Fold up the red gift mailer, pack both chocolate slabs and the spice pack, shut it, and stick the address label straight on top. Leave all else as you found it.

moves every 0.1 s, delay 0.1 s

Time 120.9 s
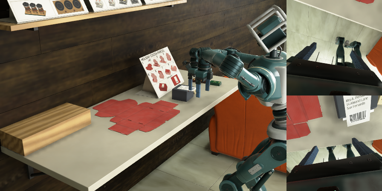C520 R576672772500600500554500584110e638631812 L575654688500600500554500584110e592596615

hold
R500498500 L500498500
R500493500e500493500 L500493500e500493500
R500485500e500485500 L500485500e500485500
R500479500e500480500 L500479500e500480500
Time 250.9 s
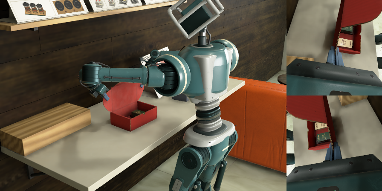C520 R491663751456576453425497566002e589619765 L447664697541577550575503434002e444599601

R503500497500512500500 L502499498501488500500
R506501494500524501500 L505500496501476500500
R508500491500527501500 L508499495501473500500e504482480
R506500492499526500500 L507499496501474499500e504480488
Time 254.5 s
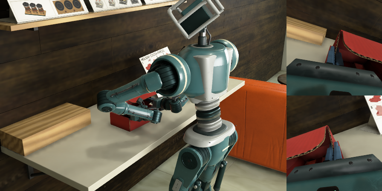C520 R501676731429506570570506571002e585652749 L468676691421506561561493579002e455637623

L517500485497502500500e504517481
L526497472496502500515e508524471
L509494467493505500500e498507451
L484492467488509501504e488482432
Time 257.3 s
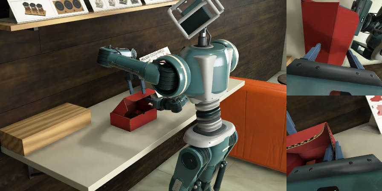C520 R501676731428507569570506571012e585652749 L489660704518597484573476436083e456591643

R517496486500499498500 L503513498
R531494478500498497503
R534493497501494493500 L500502499
R529492522502490489500
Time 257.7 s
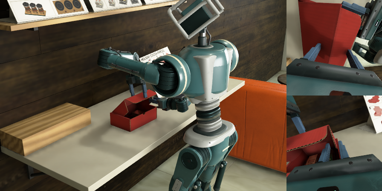C520 R510675724426510567567503574027e588653749 L491664704517598486574478436083e456593644

R521494535498487486500 L500501499500500500500
R514498535492487484500
R505502527484489484500e539447516
R497506519477492484495e524455510
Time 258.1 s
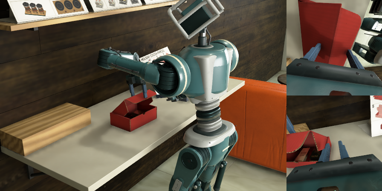C520 R518673739420532551553496585027e610634760 L491664704517598486574478436084e456593643

R493508513474493484500e517462507
R493508510474493484496e508464506
R494507509476494486500e500465506
R495506508479495487500e496471505
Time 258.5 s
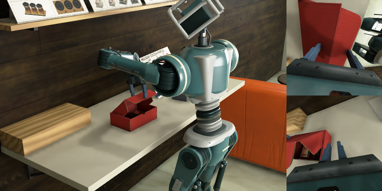C520 R515676745427564524545518588019e617616764 L491664704517598486573478436083e456593643

R497505507481496488497
R497504506481496489500
R497504506483496490500
R497503506484497490500e486487503 Le500501500
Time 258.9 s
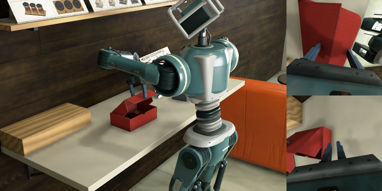C520 R513677749438579499544536582016e615605766 L491664704517598486573478436083e456593643

R497502506484497490497e488500502
R496502507482495489500e486511502
R495503506479495488500e482515502
R491503507478495487496e471516502
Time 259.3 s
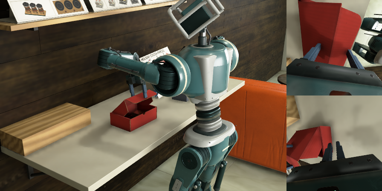C520 R512678752452584475546549574013e609604767 L491664704517598486574478436083e455593643

R484503509477494487500e455515501
R475504509479495489500
R462507508488497494500
R453511505496499497491
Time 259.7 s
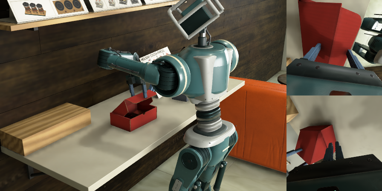C520 R503680756469578446551562560008e591611767 L491664704517598486574478436083e456593643

R450513500499500499500
R453513491
R460511476e463507482
R467509464e474502486
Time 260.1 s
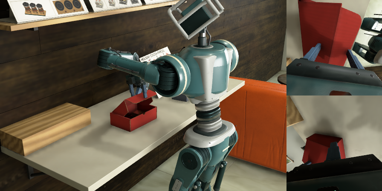C520 R482685753471576443551563559000e567619759 L491664704517598486574478436083e456593643

R471508460e480503487
R475508461e482504488
R483505467e489501492
R491503476
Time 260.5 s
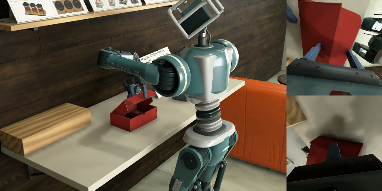C520 R470688736470577444551563559000e556620753 L491664704517598486574478436083e456593643

R497501489
hold
hold
hold
L501505500505500506497
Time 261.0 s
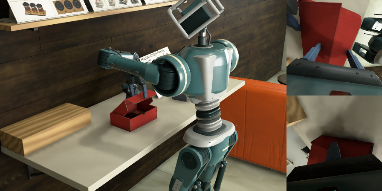C520 R469689731470577444551563559000e555620752 L491664704517598486574478436083e455593643

L501509500510500511492
L501510499512500513500
L501510499512500514494e502486498
L500509500512500515500
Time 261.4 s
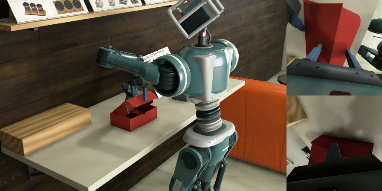C520 R469689731470577444551563559000e555620752 L491667704503600498575497434075e455590642

L499509501512500515494
L498508502512500514500
L497508502512500513493
L496506503512500513500
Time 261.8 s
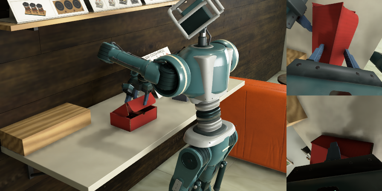C520 R469688731470577444551563559000e555620752 L491671704481597516573525436065e457585643

L496505503511500513492
L496503504511500513500
L496503503511500513494
L496503503510500512500e509504514
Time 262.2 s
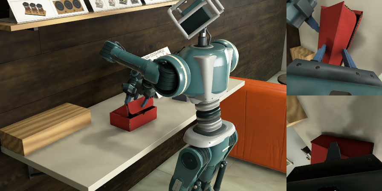C520 R469688731470577444551563559000e555620752 L489673705463587533565550443052e460585647

L497504502509500511497e510505515
L498505501508500509500
L499507500506500507500
L500507500504500505500
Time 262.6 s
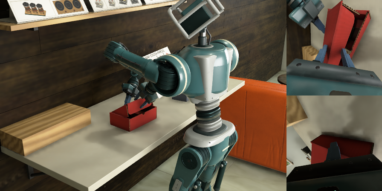C520 R469688731470577444551563559000e555620752 L489674706450574545556567451045e463588653

L501507499
L501507499498500499500
L502507498495500495500
L502507497492500491500
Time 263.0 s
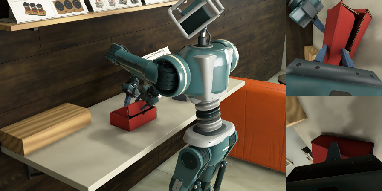C520 R469689731470577444551563559000e555620752 L489676705447571547553571453045e465590655

L503507497489500489510
L504507496488500487500
R502499503 L505507495488500486516
R507490517 L506507495487500486500
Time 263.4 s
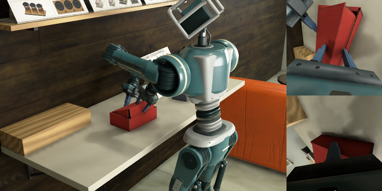C520 R469689731470577444551563559000e555620752 L491679703459584536563554445056e461590651

R515481532500500500511 L506508495487500486504e494501492
R525477534 L506509495488500486500e495501493
R533477527500500500521 L505508496489500487500
R537477524e537482520 L504506497490500488500
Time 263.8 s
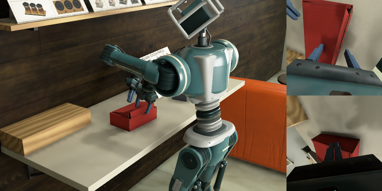C520 R475682742470577444551563559009e562616757 L494682701478596519572530437069e459590647

R538477524500500500512e536481517 L503506498491500488500
R537477525 L501506499492500489500
R535478523 L500506500492500491500
R521486513 L500506500494500495500
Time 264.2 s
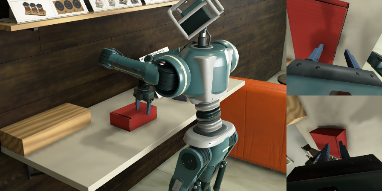C520 R492672753469577445551563559030e579609765 L495685700495600506575508434068e457594645

R507496504 L500506500497500497500
hold
hold
hold
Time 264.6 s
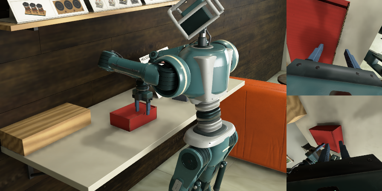C520 R497668756469577444551563559030e584607766 L495686700500600500575500434068e456596645

hold
R505503505512493503500 L499481500
R512505510524485506500 L495461500500500499494e496477488
R515503511528482507500 L479460501503500498500e490478476
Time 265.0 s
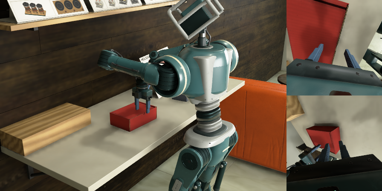C520 R499669758471583452544556570030e585606766 L494680700500600500575500434068e456595645

R515503511528482507500 L463474501506500496487
R513504512528482507500 L453485502507500494500
R512503512528483507500 L450489503507501494494
R512501512528483507500e518487500 L450490502506501494500
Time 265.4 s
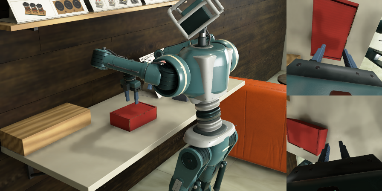C520 R505670763471594483517523596030e593600767 L478670701507599509575500434051e450590631

R512501512529482507500e517487499 L449490502507500494494
R512501512528482507500 L450490502507500494500e494507478
R511500512528483507500 L450490502507500494493
R511499512528483507500 L450490502507500495500
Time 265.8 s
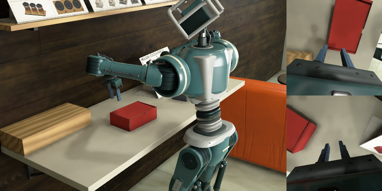C520 R511671768461591515490480597030e601595767 L456665702517597519575500434039e446594619

R510499510528482507500 L450491502507500495494
R509498510528482507500 L450490502507501494500
R510497510528483508500 L454490502507501495500
R510496510529483508500 L472494501504500497500
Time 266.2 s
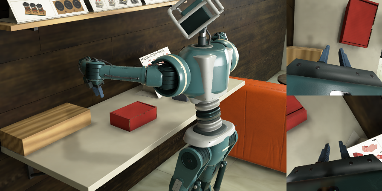C520 R515670772445575538470440574030e611598766 L434661703526592529574500433030e445599617

R510496508529482508497
R509496507528482508500e530520490 L499500500
R509496507526484507500 Le500497500
R506496504517490504500
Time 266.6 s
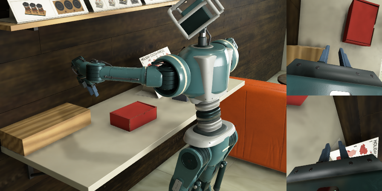C520 R520669775427549548464413534027e623606763 L429660703528591531574500433030e446601618

hold
hold
hold
hold
hold
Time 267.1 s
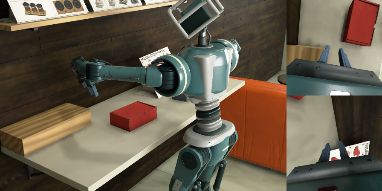C520 R521668776423542548464409522027e627607762 L429660703527591531574500433030e446600618

B499499500
B497495500
B494490500
B491486501
B488481501
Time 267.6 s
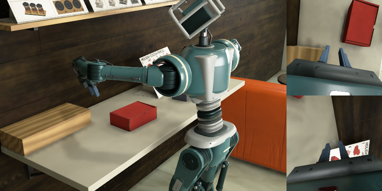C520 R523668777423543548464409522027e629607762 L431660704528591531574500433030e448600619

B486477501
B483474501
L501500501 B481471501
B480468501
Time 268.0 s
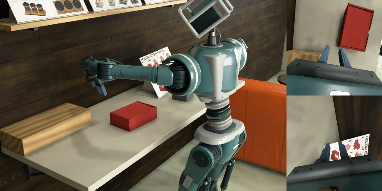C520 R534668780423543548464409522027e640607766 L442660706527591531575500434030e459600622

B478466501
B477464501
B477463501
B477463502
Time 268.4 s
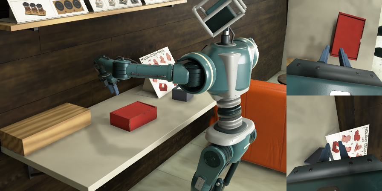C520 R551668784423542548464409522027e657607771 L459660711527591531575500434030e476600626

B477465502
B478466501
B479467501
B481469501
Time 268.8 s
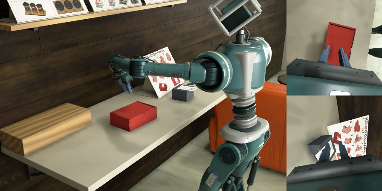C520 R568668789423542547464409522027e674607776 L477660715527591531575500434030e494600631

B483473501
B485477501
B488481501
B490485501
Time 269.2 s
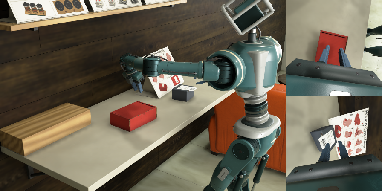C520 R582668793423542547464409522027e688607780 L491660719527591531575500434030e508600635

R499501500 B493489500
B496494500
hold
hold
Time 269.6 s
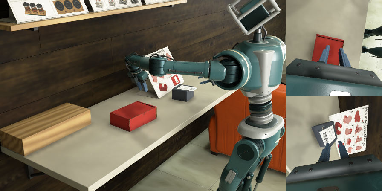C520 R587668795422542547464409522027e693607782 L497660721527591531576500434030e514600636

hold
hold
hold
R497522500500499500500
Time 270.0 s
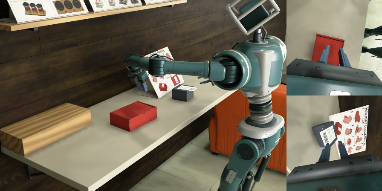C520 R587668795423542547464409522027e693607782 L496660721527591531576500434030e514600636

R494542500500498500496
R489538503
R484521508500500501497
R482511509
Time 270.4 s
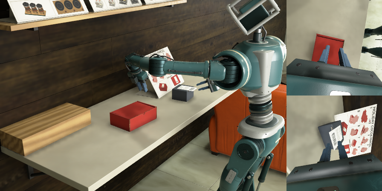C520 R584681796422542545463409521023e686613784 L497660721527591531576500434030e514600636

R483506509e482501504
R490503506
hold
hold
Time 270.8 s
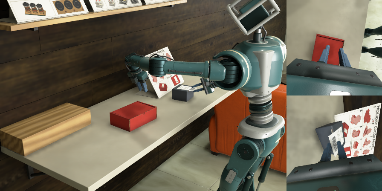C520 R578684799421542546464409521020e679615785 L496660721527591531576500434030e514601636

R500500500500500500480
hold
R500500500
hold
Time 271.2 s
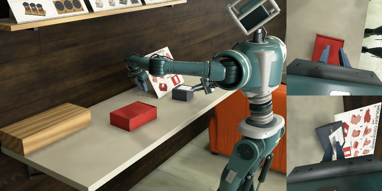C520 R578684799421542546464409521008e679615785 L497660721527591531576500434030e514601636

R501502500499500499500
hold
R502508499
hold
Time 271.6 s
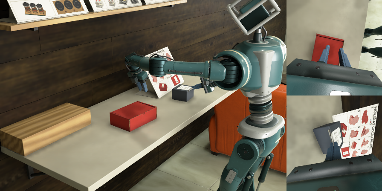C520 R577682800421540546465408520000e679615785 L497660720527591531576500434030e514601636

hold
R504497498
R505485497
R508470496
R507462495
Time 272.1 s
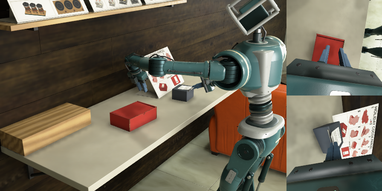C520 R578680799421542546464409521000e681613785 L496660721527591531576500434030e514601636

R503461490
R497464483500501500500e504484500
R482475471501503500500e475491506
R467489460501504500500e446500510
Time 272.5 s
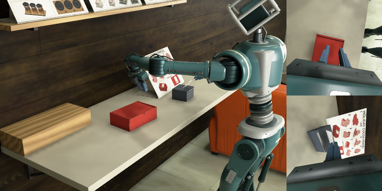C520 R580663794422542546464409522000e687605784 L497660721527591531576500434030e514601636

R460498455500505500500e430503508
R459499454500505501500
R460498454500505501500
R461499454500505500500e428512485
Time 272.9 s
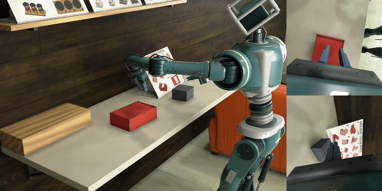C520 R563660776425542551466409523000e660606787 L496660721527591531576500434030e514600636

R460499454501505500500e431511479
R459500454501505501500e433512471
R459501456500504501500e441511467
R459502459500503500500
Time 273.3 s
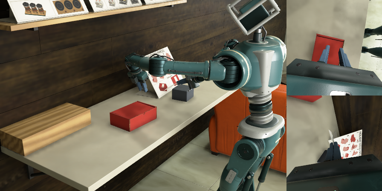C520 R545660756429541558468409525000e629612778 L497660721527591531576500434030e514601636

R459504462
R458506465
R459507469500500500500e468509462
R461508471e472507462
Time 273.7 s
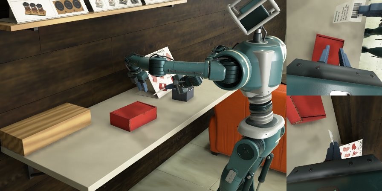C520 R527662739431541560469409526000e610617762 L497660721527591531576500434030e514601636

R475505481
hold
hold
hold
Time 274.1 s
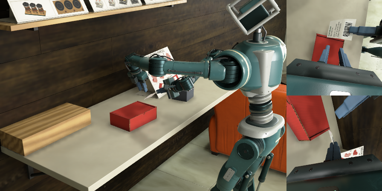C520 R516664730431541560469409527000e602619751 L496660720527591531576500434030e514600636

hold
hold
B501502500
B502507500
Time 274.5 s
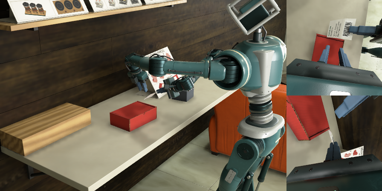C520 R516664731431541560469409527000e602619751 L497660721527591531576500434030e514600636

R499500500 B505513500
B507520499
B509525499
B511529499
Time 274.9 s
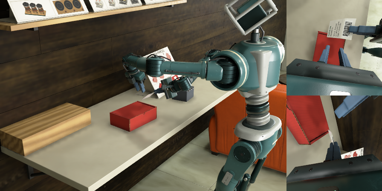C520 R511664728431541560469409527000e597619749 L492660718527591531575500434030e509600634

B512532499
B512533499
B511533500
B511531500
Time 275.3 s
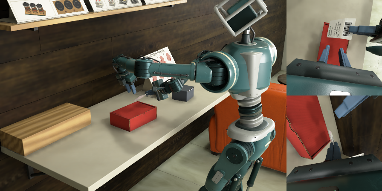C520 R499664722431541560469409527000e585619742 L479660711527591531575500434030e496600627

B510527499
B508522499
B506517499
B504510500
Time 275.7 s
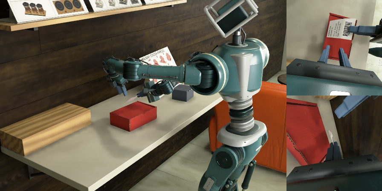C520 R487664715431541560469409527000e573619735 L468660705527591531575500434030e485600621

hold
hold
hold
hold
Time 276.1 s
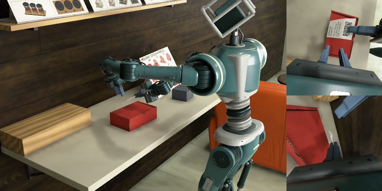C520 R485664714431541560469409527000e571619734 L465660704527591531575500434030e483600620

hold
hold
hold
R499508495 L512514513
